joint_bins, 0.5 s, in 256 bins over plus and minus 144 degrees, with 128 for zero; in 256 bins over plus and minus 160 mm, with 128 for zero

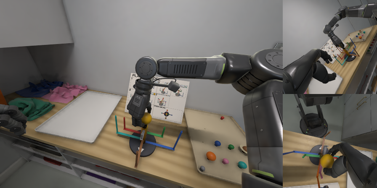R joints -38 140 62 106 128 -80 -64, 432 -185 964, 23 -41 -88, -44 77 -47, 46, tips 15 16 125, 24 77 125, 6 76 126, -9 41 58, -21 40 53. L joints 75 65 -21 124 117 -72 -6, 376 169 1078, 16 -39 -91, -33 84 -42, 42, tips 15 -18 124, 24 -75 125, 6 -75 125, -10 -40 66, -22 -39 59. Torso joints 173. Base. Head -23 23. Camera 171 -36 1275, 77 -36 -53, -38 -92 7

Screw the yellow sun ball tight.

132 128 122 128 123 134 180 82 130 128 127 128 128 128 128 128 128 127 129 128 128 129 127 128 128 128 128 128 128 128 112 128 128 128 128 128 128 128 128 128 128 128 128 128 128 128 128 128 128 128 128 128
